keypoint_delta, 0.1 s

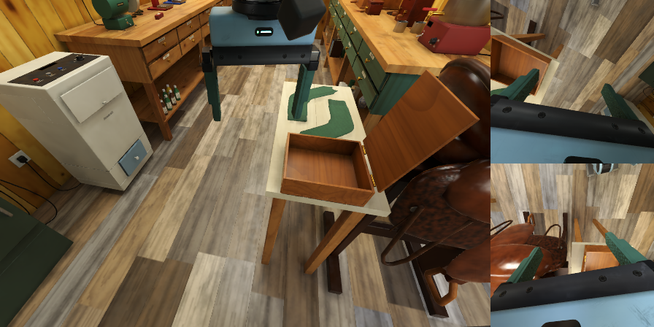R 373 172 109, 0 100 0, -100 0 -5, 110. L 18 163 262, 0 100 0, -100 0 -5, 110. Base. Head -3 47. Camera 491, 0 73 68, 100 0 0

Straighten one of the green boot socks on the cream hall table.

R500500500 L500500500 B504508492
